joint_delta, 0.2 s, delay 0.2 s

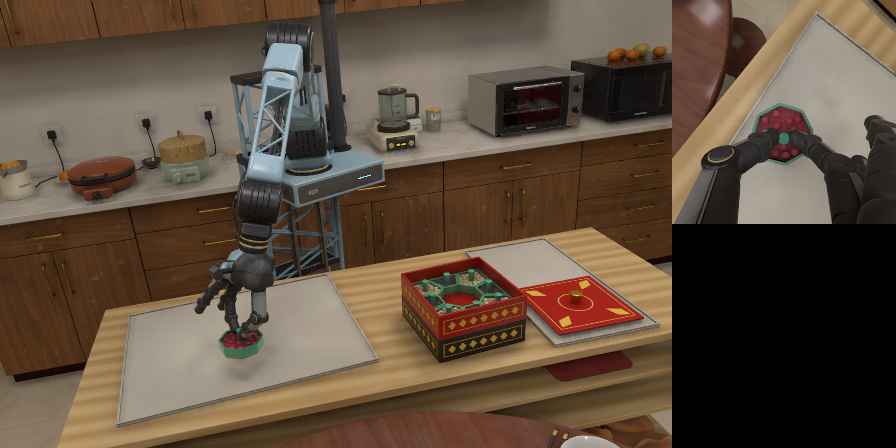R joints 29 45 -11 86 -11 41 138, 667 -536 125, -2 -31 -95, -97 -23 9, 9, tips 0 -18 176, 30 109 169, 0 15 179, -30 107 171. Torso joints 483. Base. Camera 1674 -870 782, -79 47 -39, 54 84 -9

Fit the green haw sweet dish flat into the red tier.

R443438507531480536519491t500506498i500494503m500490496r500499501 B500500500
